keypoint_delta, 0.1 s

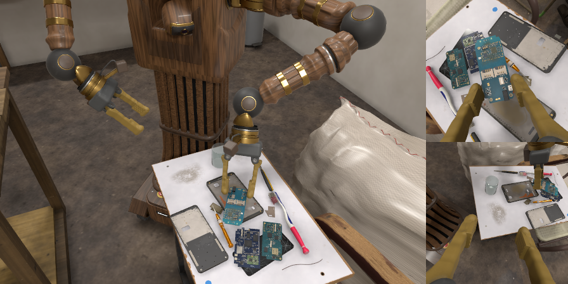R -188 491 659, 70 71 -1, -3 1 -100, 62. L 60 598 518, -10 86 -50, -98 0 20, 44. Camera 1298, 0 65 76, 100 0 0

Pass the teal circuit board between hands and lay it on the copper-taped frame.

R500500500 L490488517485500518462500497
